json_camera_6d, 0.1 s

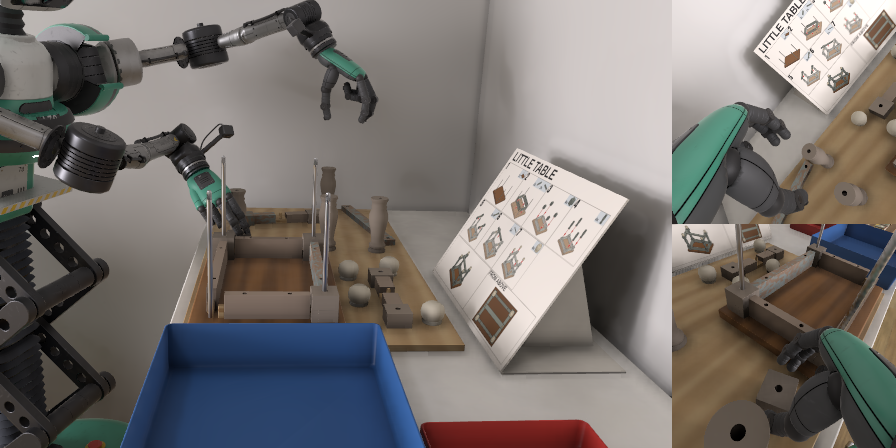R -208 5 1377, 39 82 42, 39 26 -88, 55, tips 15 12 124, 24 82 125, 7 82 126, -10 40 66, -21 39 59. L 19 -226 1354, -5 96 27, -97 -11 23, 60, tips 15 -9 125, 24 -84 125, 6 -84 125, -10 -41 66, -22 -39 60. Base. Camera 459, 4 -96 -27
{"right": {"position": [-0.208, 0.005, 1.377], "rotation": [0.835, -0.506, 0.218, 0.390, 0.264, -0.882], "gripper": 0.055, "thumb": [0.015, 0.012, 0.124], "index": [0.024, 0.082, 0.125], "middle": [0.007, 0.082, 0.126], "ring": [-0.010, 0.040, 0.066], "little": [-0.021, 0.039, 0.059]}, "left": {"position": [0.019, -0.226, 1.354], "rotation": [-0.256, 0.252, -0.933, -0.966, -0.112, 0.235], "gripper": 0.060, "thumb": [0.015, -0.009, 0.125], "index": [0.024, -0.084, 0.125], "middle": [0.006, -0.084, 0.125], "ring": [-0.010, -0.041, 0.066], "little": [-0.022, -0.039, 0.060]}, "base": [0.000, 0.000, 0.000]}

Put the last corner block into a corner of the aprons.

{"right": {"position": [-0.209, 0.015, 1.380], "rotation": [0.836, -0.505, 0.215, 0.388, 0.267, -0.882], "gripper": 0.055, "thumb": [0.015, 0.012, 0.124], "index": [0.024, 0.082, 0.125], "middle": [0.007, 0.082, 0.126], "ring": [-0.010, 0.040, 0.066], "little": [-0.021, 0.039, 0.060]}, "left": {"position": [0.019, -0.226, 1.354], "rotation": [-0.256, 0.252, -0.933, -0.966, -0.112, 0.234], "gripper": 0.060, "thumb": [0.015, -0.009, 0.124], "index": [0.024, -0.084, 0.125], "middle": [0.006, -0.084, 0.125], "ring": [-0.010, -0.041, 0.066], "little": [-0.021, -0.039, 0.059]}, "base": [0.000, 0.000, 0.000]}
